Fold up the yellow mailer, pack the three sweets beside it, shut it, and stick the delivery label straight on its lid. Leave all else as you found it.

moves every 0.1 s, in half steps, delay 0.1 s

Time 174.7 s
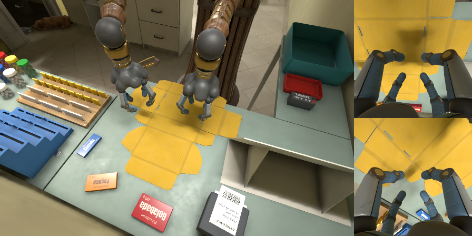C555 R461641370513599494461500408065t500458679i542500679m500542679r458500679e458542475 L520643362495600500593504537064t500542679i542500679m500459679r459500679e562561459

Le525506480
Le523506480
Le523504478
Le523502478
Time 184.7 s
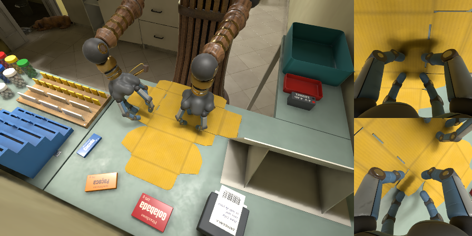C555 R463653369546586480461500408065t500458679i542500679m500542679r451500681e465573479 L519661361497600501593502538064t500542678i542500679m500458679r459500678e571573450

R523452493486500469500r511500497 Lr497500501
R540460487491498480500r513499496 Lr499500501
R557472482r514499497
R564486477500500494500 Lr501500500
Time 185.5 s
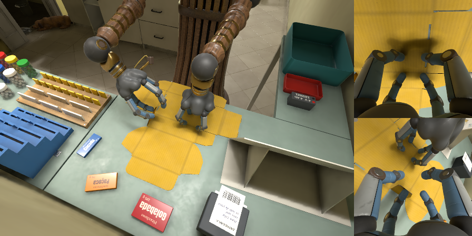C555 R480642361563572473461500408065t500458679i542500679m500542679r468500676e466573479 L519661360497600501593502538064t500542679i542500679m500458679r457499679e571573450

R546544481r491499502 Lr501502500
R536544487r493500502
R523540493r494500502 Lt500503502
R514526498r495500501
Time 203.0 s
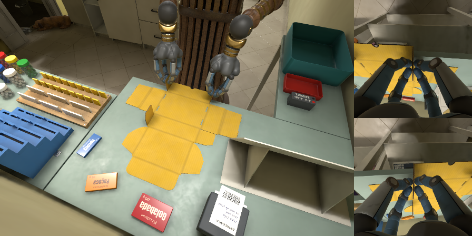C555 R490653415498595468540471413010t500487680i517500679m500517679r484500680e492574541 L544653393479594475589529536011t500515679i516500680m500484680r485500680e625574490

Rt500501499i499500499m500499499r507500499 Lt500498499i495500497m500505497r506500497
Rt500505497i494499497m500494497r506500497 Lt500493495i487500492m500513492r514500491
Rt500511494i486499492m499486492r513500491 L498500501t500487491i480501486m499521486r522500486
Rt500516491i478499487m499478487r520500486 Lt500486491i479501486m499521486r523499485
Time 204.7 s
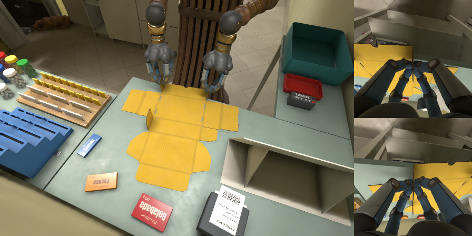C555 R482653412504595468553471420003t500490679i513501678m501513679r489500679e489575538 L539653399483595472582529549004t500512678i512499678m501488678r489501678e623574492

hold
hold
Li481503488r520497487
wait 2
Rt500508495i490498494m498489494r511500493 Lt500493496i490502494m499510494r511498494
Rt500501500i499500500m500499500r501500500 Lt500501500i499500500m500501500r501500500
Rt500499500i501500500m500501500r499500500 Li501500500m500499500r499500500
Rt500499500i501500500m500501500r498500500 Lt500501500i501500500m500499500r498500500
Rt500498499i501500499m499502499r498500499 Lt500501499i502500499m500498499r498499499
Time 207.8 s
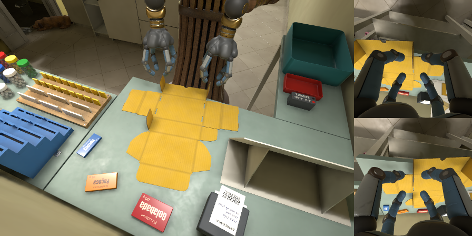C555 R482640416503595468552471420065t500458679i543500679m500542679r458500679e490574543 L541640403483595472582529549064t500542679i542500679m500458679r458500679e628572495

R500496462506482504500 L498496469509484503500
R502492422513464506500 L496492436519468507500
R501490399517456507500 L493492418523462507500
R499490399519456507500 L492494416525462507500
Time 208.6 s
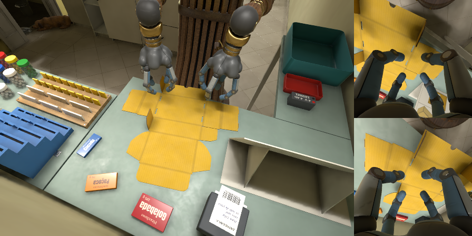C555 R483638387506599487585488449065t500457679i543500679m500542679r458500679e479578500 L539638379482598491553517583064t500542679i542500679m500458679r458500679e601579477

R503536438512470505500 L496494423521466506500
R502568466505482503500 L496500423518468503500
R501586491501492502500 L496514430512476498500
R501586504 L496530436506484494500
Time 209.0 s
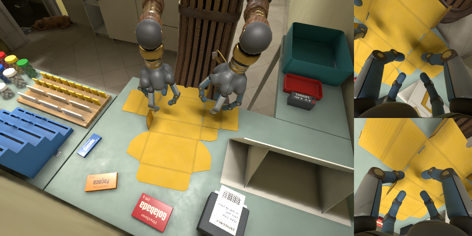C555 R483646373505600498595495469065t500458679i543500679m500542679r458500679e476574479 L538638362479598502529504596064t500542679i542500679m500458679r458500679e586577460

R501566508 L497544446501492489500
R501542508 L499556456496498489500
R500526506 L500566475495500491500
R501518504 L501568491496500495500
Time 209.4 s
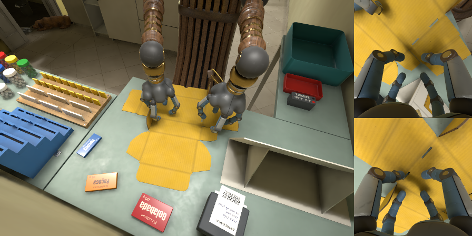C555 R483660373504600498595495470065t500458679i543500679m500542679r458500679e476574478 L538647349484599504522499598064t500542679i542500679m500458679r458500679e577574447

L502544499
R501516504
Rt500499502
hold
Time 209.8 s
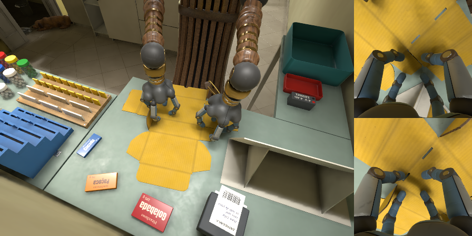C555 R483661373503600498595497470064t500459678i543500679m500542679r458500679e476573477 L538657348486599503521500598064t500542679i542500679m500458679r458500679e575573445

Rt500498502i499500500 L499500503
hold
Rt500497502 L500500500
L499498498
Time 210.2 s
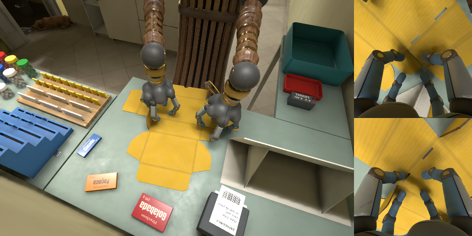C555 R483661373502600498595497470063t500459678i543501679m500542679r458500679e476573477 L538657348486599503522500598064t500542679i542500679m500458679r458500679e576573446

Rt500496502
hold
Ri499499501
Rt500495503
L499508503
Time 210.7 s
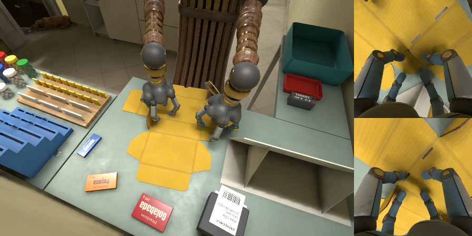C555 R483661373502600499595497470064t500459678i543500679m500542679r458500679e476573477 L538657348486599503522500598064t500542679i542500679m500458679r458500679e575573445

R501516504 L499524503
L490526503
Rt500495502 L478512505
Ri499500500 L477500507501500510500
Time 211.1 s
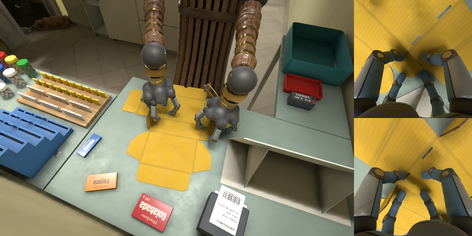C555 R483661373502600499595498470064t500459679i542500679m500542679r458500679e476573477 L536660348487599503521500598064t500542679i542500679m500458679r459500678e575572444

Rt500495502 L490494503506498525500
L504486501508500539500r501499501
Rt500495502 L508478499510500543500
Ri499500499 L506468500510500543500
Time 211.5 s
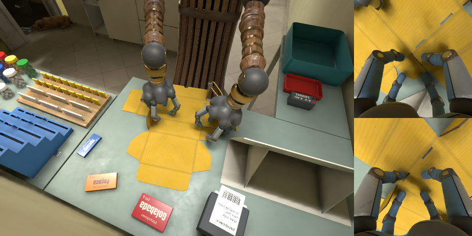C555 R483661373502600499595498470064t500458679i542499679m500542679r458500679e476573476 L535658348468595507521500598064t500542679i542500679m500458679r454500680e577573444

L503458501510500543500r505500499
Rt500495502i499501499 L494452502509500541500r508500498e501496485
Ri500501500 L483450505508500539500r512500497e495494485
L465454509505502530500r514501496e495496491
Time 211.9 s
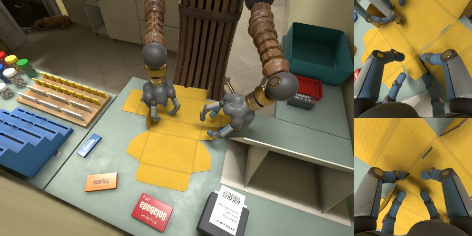C555 R483661373502600498595498470065t500457679i541500678m500542679r458500679e476573477 L535648348442581512521500598064t500542679i542500679m500458679r448499681e579573443

Ri501500501 L450464514r517502496
L438478518502502508500r514502497
Rt500499502 L437490518504500507500r505502500
L438502518502500508500r499502501
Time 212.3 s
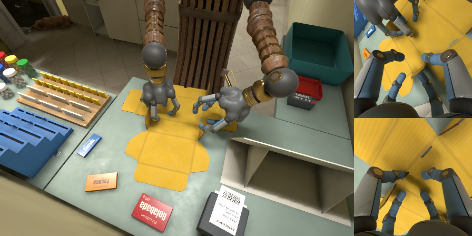C555 R483661373501600498595498470067t500456679i542500679m500542679r458500679e476573477 L525641350435575514522501598064t500542679i542500679m500458679r468499675e578573443

Rt500498502 L438514518503500510500r495502502
Rt500498502 L442528516502500508500r492501503
L447540513r490501504
Ri501499500 L457544510r490500503
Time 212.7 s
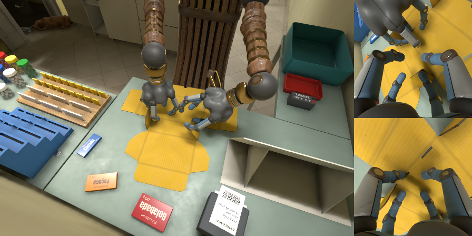C555 R482661373501600498595498470066t500457679i542500679m500542679r458500679e476573477 L512645353431571515522500598064t500542679i542500679m500458679r465501677e576572444

Rt500499501 L469544508r491500503
L483534505
L495518504r495499501
Ri500501500 L505490503r495499501
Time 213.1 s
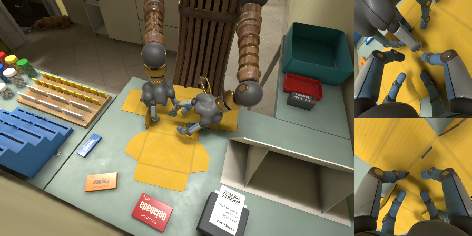C555 R483661373501600498595498470066t500457679i543499679m500542679r458500679e476573477 L506653354431571515521500598064t500542679i542500679m500458679r459501679e573571441

Rt500500501 L515458500499500498500
L526432496498500494500r495499501
L537420492498500488500r498499501
Rt500500501 L534436493498500488500r502500500
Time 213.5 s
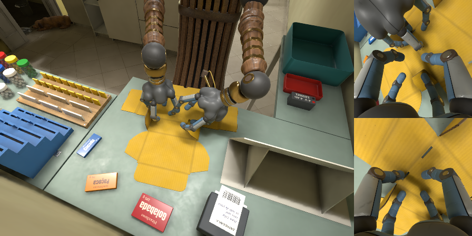C555 R482661373501600498595498470066t500457679i542500679m500542679r458500679e476573477 L511643354434573514521500598064t500542679i542500679m500458679r454500680e575573444

L518468496r504500499
L504492501499500498500
Rt500501501
hold
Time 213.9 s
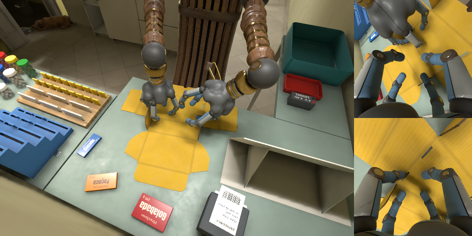C555 R482661373501600498595498470066t500457679i542500679m500542679r458500679e476573477 L514637353437577513521500598064t500542679i542500679m500458679r457500679e576573446

hold
Ri499500500
R508502506498510492500t500506500i495500500m500495500r506500500 L514498504494508496500
R516474510498532492500 L542498514486526488500
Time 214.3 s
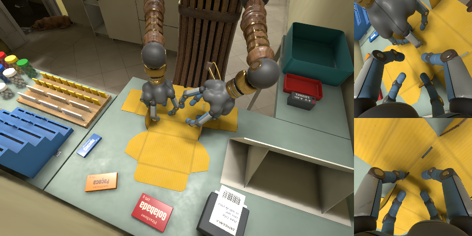C555 R482661373501600498595498469066t500457680i542500679m500542679r458500679e476573477 L514637353437577513522501598064t500542679i542500679m500458679r457500679e577573446

R521444514498550494500t500507499i495500500m500495500 L565496525477540482500
R521424514499556496500t500505498i495500498m500495498r505500498 L573494531472544479500
R521426514499556498500t500512495i483500493m500483493r517500493 L575496531472544479500
R523434514501556497500t500502499i497500499m500498499r503500499 L572498529474544479500
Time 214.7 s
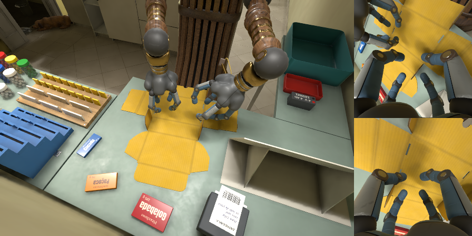C555 R487649375503600496578495437051t500465678i536500678m500536678r465500678e478575481 L529637357452587514549513586064t500542679i542500679m500458679r457500679e580575450

R525464513502548499500t500504499i493500498m500493498r508500498 L572500527474544477500
R530516514504534501500t500494503i507500504m500507504r492500504 L576504526474542477500
R532558515504520501500 L579512523478538478500
R530576516503508501500 L577526517483528480500
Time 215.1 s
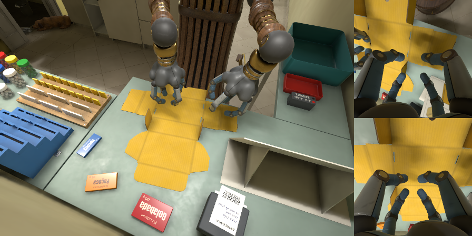C555 R493646377502600498555497416044t500468678i531500677m500531677r470500677e480575483 L546637363471595508575518563064t500542679i542500679m500458679r457500679e587577458

R521572514503502501500 L575540510488516481500
R511554509 L569552505493508483500
R503534501 L557564501496502489500
R498526501 L535576499498500492500
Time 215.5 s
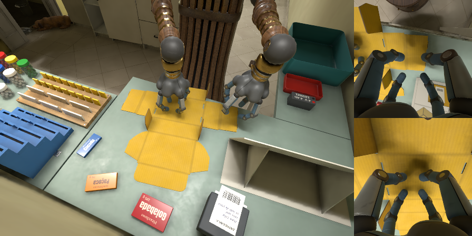C555 R497660379501600499553499415050t500465679i534500679m500535679r465500679e481575482 L562647364483599504584512553064t500542679i542500679m500458679r457500679e592578464

R499518503 L517564501498498494500
R499518503i501500500 L504532501
Rm500501500 L500508500
Rt500499501r498500501 L498500501
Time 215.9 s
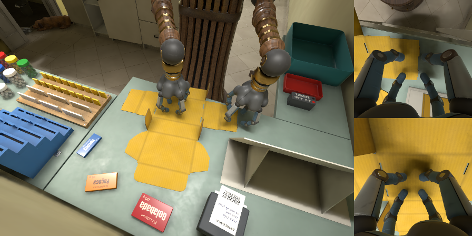C555 R497661379500600500553499415050t500465678i535500678m500534679r466500678e481575481 L565658364486599503584510553064t500542679i542500679m500458679r457500679e592578464

hold
Ri501500501
hold
Ri502500501m499502501 L498498501
Rr497501501
hold
L500498500
R497518505497500499500
Rt500499502r497501502
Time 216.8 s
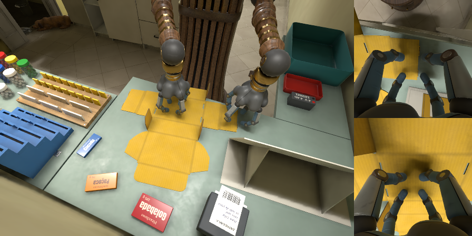C555 R497661379500600500553500415050t500465678i535500678m500534678r466500678e481575481 L565658364486599503584510554064t500542679i542500679m500458679r457500679e592578464

Rm499503502r496501502 L498512501500502500500
Rt500498502i503500502 L496524501
L489518504
L481506506501500502500
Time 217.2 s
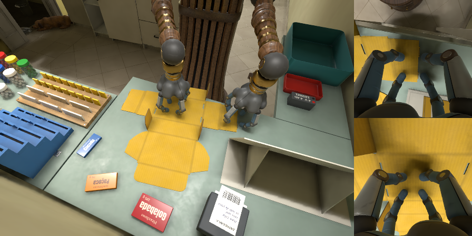C555 R497661379500600500553500415050t500465679i535500679m500535679r465500679e481575481 L565660364487599503584510553064t500541678i542500679m500458679r458500679e592578464

L487500506504500520500
L499494503510500539500
L509484501512500551500t500501500
Rm499504501 L507474502513500553500
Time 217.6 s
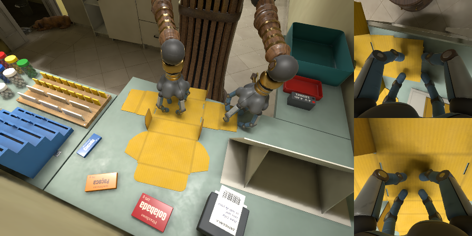C555 R497661379500600500553500415050t500465679i535500679m500534679r465500679e481575481 L564659364470595507581522554065t500543679i542500679m500458679r456502679e592578462

Rt500497501r496501501 L501462502511500549500r503497500
L492454502510500545500r504496499
L479454507507500534500t500499500i499500500m500501500
Ri504501501r496501501 L466456511505502522500t500495498i495500498m500505498r508496497
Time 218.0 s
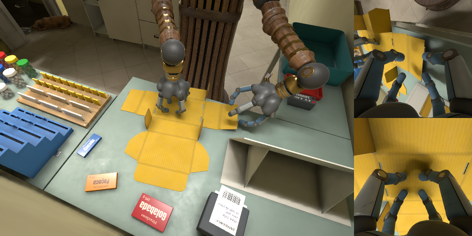C555 R497661379500600500553500415051t500464679i535499679m500535679r465500679e481575481 L564650364440579513570543557068t500545679i542500679m500458679r455503679e592577457

Rr496501502 L454462515504502511500t500492498i490500497m500510497r512497496
L450470514t500492497i490500496m500510496r513497496
Rt500498502i504502502 L478478505t500493498i492500497m500508497r509500497
R499518504t500498502 L517486495t500503502i508500503m500492503r493500503
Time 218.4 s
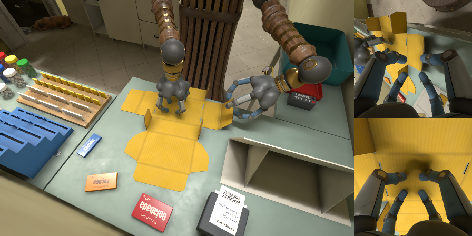C555 R497661379500600500553500415051t500465679i535500679m499536679r464500679e481575481 L557642366437576516569546557052t500538676i533500676m500467676r466500676e592577458

L549520489
L557556488
L536570493i504500501e490494468
Rm500502502 L508564499r499500500
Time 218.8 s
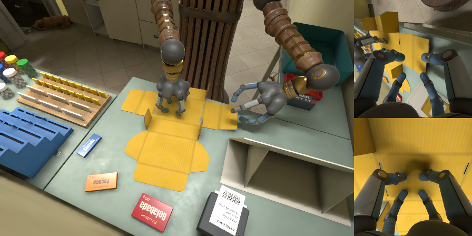C555 R497661379500600500553500415051t500465679i535500679m500536679r464500679e481575481 L567649364435574516567547557064t500542679i541500679m500459679r458500679e592577454

Rr497500502 L495540504
L496512501
Ri504502501
hold
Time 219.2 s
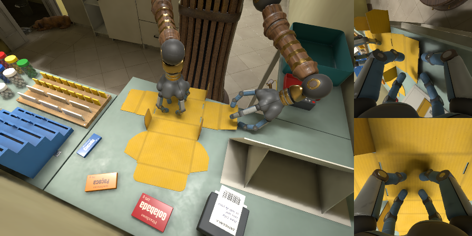C555 R497661379500600500553500415051t500464679i535500679m500535679r465500679e481575481 L566656363435574515567547557065t500542679i542500679m500458679r458500679e591576451

Rm501503501 L497500503
Rr497501501 L477502505
Ri503501501 L452504509
L437502514
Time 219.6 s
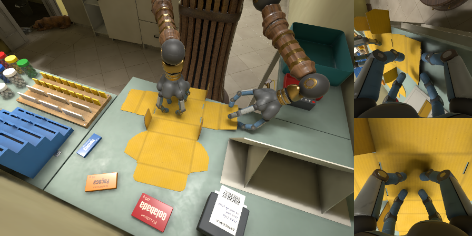C555 R497661379500600500553500415051t500464679i536501679m500535679r465500679e481575481 L563657364435575516568547557065t500542679i542500679m500458679r458500679e591576452

Rm501503501 L436498516
Rt500499501i502500501 L450482514
L465464509499500503500
L471454509
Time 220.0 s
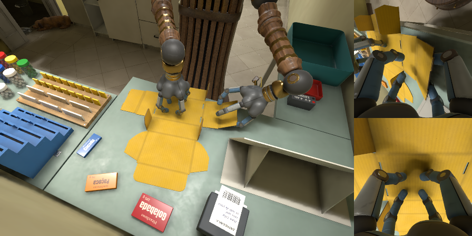C555 R497661379500600500553500415051t500465679i536501679m500535679r465500679e481575481 L552654367436575515568547557065t500543679i542500679m500458679r458500679e591577457

L467450508
L457450511t500499500
Ri501500501 L452456513r501499500
L449466512
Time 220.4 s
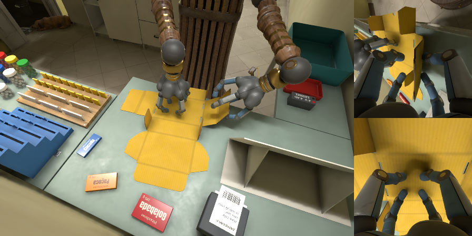C555 R497661379500600500553500415051t500464679i536501679m500535679r464500679e481575481 L544644369435575515568547557065t500543679i542500679m500458679r457501679e592578461

Rt500499500m501503500 L451476511
L461486510
L475494508r501498500
Ri500500501 L514506498
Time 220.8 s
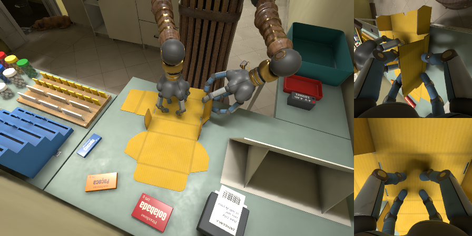C555 R497661379500600500553500415053t500464679i536500679m500537679r464500679e481575481 L535639371435575515568547557064t500542679i542500679m500458679r457500679e592578463

L551518488r501499500
Rm500500501r498502501 L560530485
Rm500498500 L553534487
Rt500500501 L559496487499500496500
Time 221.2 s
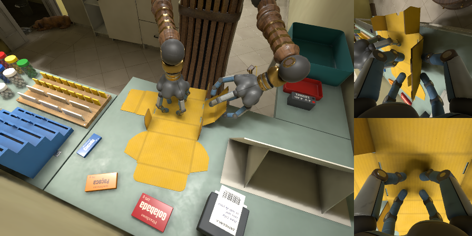C555 R497661379500600500553499415054t500464679i536500679m501537679r464499679e481575481 L545644369434574515567548557064t500542679i542500679m500458679r458499679e592578462

Rm499498500 L572446483497500490500r500501500
Rm499498500 L567422485498500486500
Rt500500501m499498500 L548426491497500484500
Ri499499501 L524452496498502488500
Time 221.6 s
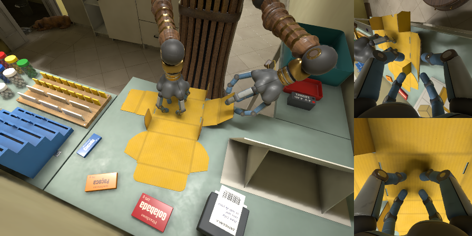C555 R497661379500600500553500415052t500464679i536500679m500536679r464500679e481575481 L559633365439578514570544556064t500542679i542500679m500458679r458500679e592578459

Ri499499500
hold
Rt500501500
L497498505499500498500t500498500i497500500m500503500r503500500
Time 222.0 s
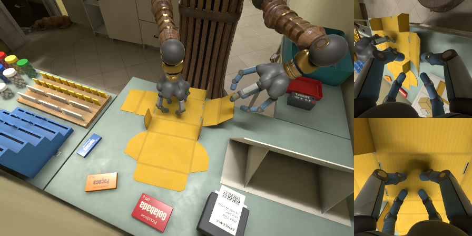C555 R497661379500600500553500415051t500464679i536500679m500535679r464500679e481575481 L561630365443581514572542555064t500542679i542500679m500458679r458500679e592578459

L489498531493498492500t500492500i492500500m500508500r508500500
L478498562484496484500t500496499i497500499m500503499r503500499
Rt500501500i498499500m500501500r499502501 L471498579479494481500t500491497i486500495m500514495r514500495
L471498581479494481500t500497500i496500500m500504500r504500500
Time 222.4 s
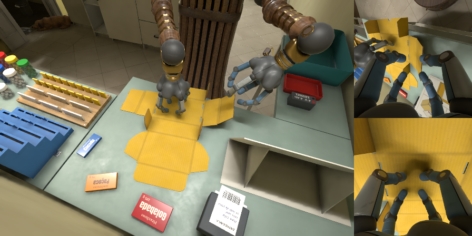C555 R497661379500600500553500415051t500464679i536500679m500534679r464500679e481575481 L558630373450586506574540554054t500536678i537500679m500463679r463500679e597579469

Ri498498500r499502501 L471500579479496481500e574488600
Rr499502501 L468502577477496482500t500499501i500500502m500500502r500500502
Ri498498500 L465510574476494483500t500497499i495500498m500505498r505500498
L462518573472492486500t500488495i482500492m500518492r518500492
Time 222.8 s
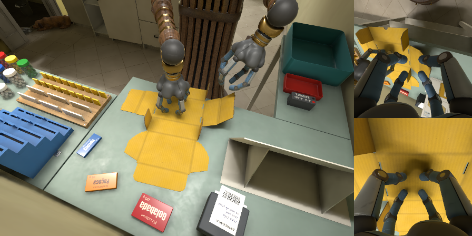C555 R497661379500600500553500415051t500465679i535500679m500535679r464500679e481575481 L552630389463592490578537550046t500533678i532500679m500468679r468500679e612577491

L459528568469494487500t500500501i499500500m500501500r501500500
L457536562467494488500t500496498i493500497m500507497r507500497
L456540560465492488500t500505503i509500505m500491505r491500505
L458538558465494490500i506500503m500494503r494500503
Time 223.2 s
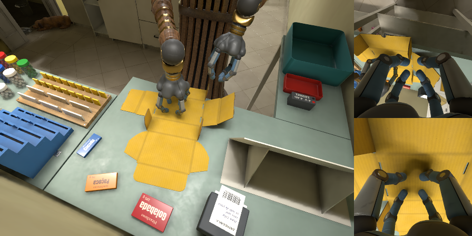C555 R497661379500600500553500415051t500465679i535500679m500535679r464500679e481575480 L544637402474590466580540546032t500528677i524500675m500476675r476500675e625570507

L470524539477496493500
L488510514
hold
Ri499498500
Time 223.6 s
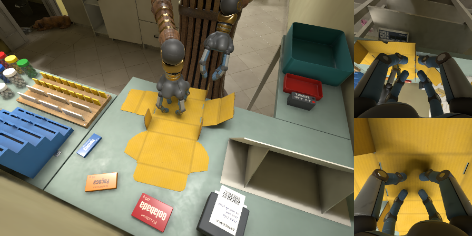C555 R497661379500600500553500415051t500465679i535500679m500535679r464500679e481575480 L539641409479586453580542542041t500531679i530500679m500470679r470500679e627567514

hold
hold
hold
L500502500
Rr499501501
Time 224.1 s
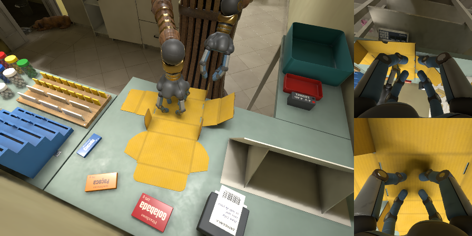C555 R497661379500600500553500415051t500465679i534499679m500535679r464500679e481575481 L539641408479586453580542542042t500531679i530500679m500470679r470500679e627567514

Ri500499501m501500501
hold
Ri501499501
Rt500501501i501500501 L498510494t500495500i495500500m500505500r505500500
Rm501501500r500501501 L500530481
L500544473t500495500m500505500
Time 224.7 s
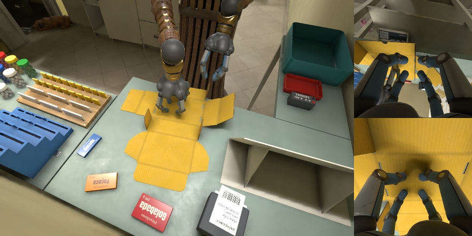C555 R497661379500600499553499415051t500465679i534499679m500535679r465500679e481575481 L539642408479586454580542542040t500530679i530500679m500470679r470500679e627568513

L496544476t500495500i495500500m500505500r505500500
Ri502500500 L496530482t500495500i495500500m500505500r505500500
Lt500495500i495500500m500505500r505500500
L500502500t500495500i495500500m500506500r505500500
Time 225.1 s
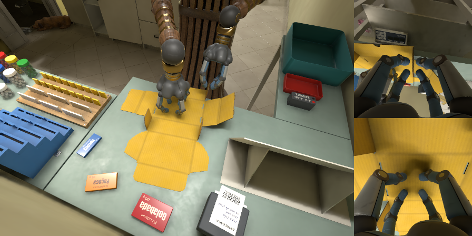C555 R496661379500600500552500415050t500465679i534500679m500535679r465501679e481575480 L539650403479586454580542542027t500523679i524500679m500476679r476500679e624570509

Lt500495500i495500500m500505500r505500500
L496500501t500495500i495500500m500506500r505500500
Rt500499500r499500500 L492500502t500495500i494500500m500506500r506500500
Ri502500501m499500500 L490500503t500495500i494500500m500506500r506500500
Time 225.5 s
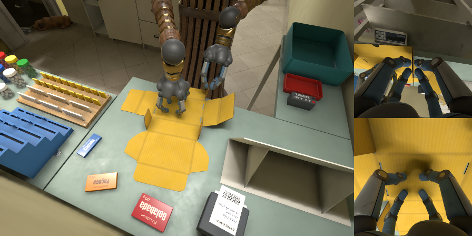C555 R496661379499600500552500415050t500465679i535500679m501535679r465501679e481575480 L539651403479586454580542542015t500517679i518500679m500482679r482500679e623570509

Lt500495500i494500500m500506500r506500500
Ri502501501 L496496495502500499500t500500499i494500499m500502499r506500499
L496490487508500498500t500498499i498500499m499504498r502500499
Rr500500501 L495486477514502498500t500495497i493500496m499508495r506500496
